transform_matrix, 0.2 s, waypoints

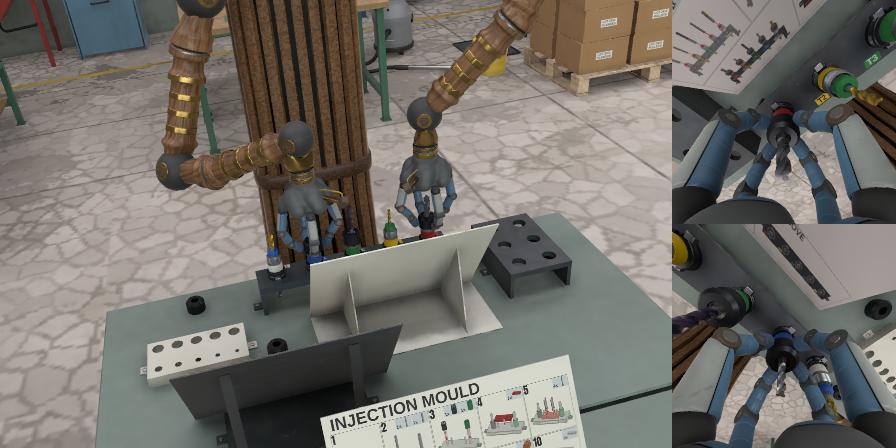R 417 -101 980, -1 0 -100, -2 -100 0, 43, tips 0 -34 179, 31 1 177, 0 29 177, -31 8 178. L 412 201 979, 0 0 -100, 5 -100 0, 42, tips 0 32 178, 32 -9 178, -6 -30 177, -30 0 177. Base. Camera 1787 -268 1884, -84 14 -53, 23 97 -10
right matrix: 1.000 -0.017 -0.005 0.417 -0.017 -1.000 0.004 -0.101 -0.006 -0.004 -1.000 0.980; gripper: 0.043; thumb: 0.000 -0.034 0.179; index: 0.031 0.001 0.177; middle: 0.000 0.029 0.177; ring: -0.031 0.008 0.178
left matrix: 0.999 0.049 -0.004 0.412 0.049 -0.999 -0.003 0.201 -0.004 0.003 -1.000 0.979; gripper: 0.042; thumb: 0.000 0.032 0.178; index: 0.032 -0.009 0.178; middle: -0.006 -0.030 0.177; ring: -0.030 0.000 0.177
base: 0.000 0.000 0.000

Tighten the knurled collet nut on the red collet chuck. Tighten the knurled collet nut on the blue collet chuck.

right matrix: 0.951 0.309 -0.005 0.416 0.309 -0.951 0.010 -0.099 -0.002 -0.011 -1.000 0.980; gripper: 0.051; thumb: 0.000 -0.039 0.179; index: 0.036 0.002 0.177; middle: 0.000 0.034 0.177; ring: -0.035 0.006 0.178
left matrix: 0.929 0.370 -0.003 0.413 0.370 -0.929 -0.005 0.200 -0.005 0.003 -1.000 0.979; gripper: 0.050; thumb: 0.000 0.036 0.179; index: 0.037 -0.008 0.178; middle: -0.006 -0.035 0.177; ring: -0.034 0.006 0.177
